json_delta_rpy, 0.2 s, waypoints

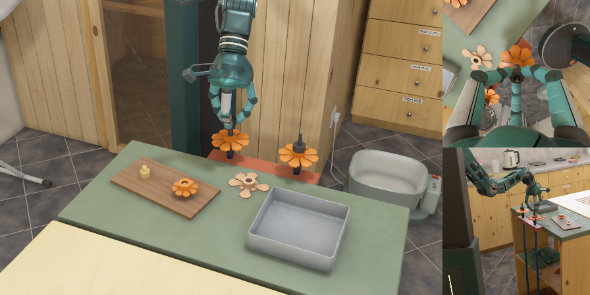R 476 -344 985, 0 0 -100, -64 76 0, 20, tips 0 -16 152, 16 9 151, -17 10 151. Base. Camera 1234 -946 1576, -65 50 -57, 60 80 1

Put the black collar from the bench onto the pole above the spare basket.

{"arm": {"position": {"x": 0.2, "y": 0.3, "z": -26.9}, "rotation": {"roll": -0.1, "pitch": -0.2, "yaw": 0.0}, "grip": 0.04, "thumb": {"thumb_x": 0.0, "thumb_y": 19.4, "thumb_z": -11.2}, "index": {"index_x": -29.0, "index_y": -11.0, "index_z": -18.0}, "middle": {"middle_x": 28.9, "middle_y": -13.9, "middle_z": -19.8}}, "base": {"forward": -0.3, "left": 0.0, "turn_left": 0.0}}
